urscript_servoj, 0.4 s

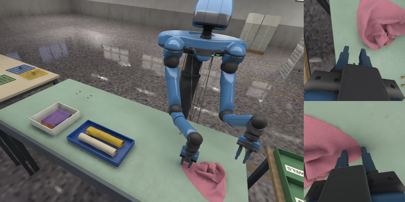R joints -12 36 72 0 -108 34, 626 -98 14, 0 0 -100, -38 -93 0, 35. L joints 0 32 100 13 -109 -32, 650 172 140, 39 -21 -90, -60 -80 -8, 29. Torso joints 577. Base. Camera 1141 -347 824, -81 1 -58, -4 100 8
servoj([-0.2124, 0.6360, 1.2588, -0.0018, -1.8920, 0.5966]) # right
rq_move(160) # right
servoj([0.0045, 0.5626, 1.7474, 0.2204, -1.8958, -0.5534]) # left
rq_move(178) # left
set_torso([0.577])
set_base([0.000, 0.000, 0.0000])

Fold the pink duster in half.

servoj([-0.2066, 0.6245, 1.2729, -0.0005, -1.8928, 0.5910]) # right
rq_move(187) # right
servoj([0.0042, 0.5637, 1.7457, 0.2201, -1.8957, -0.5533]) # left
set_base([0.000, 0.000, 0.0004])
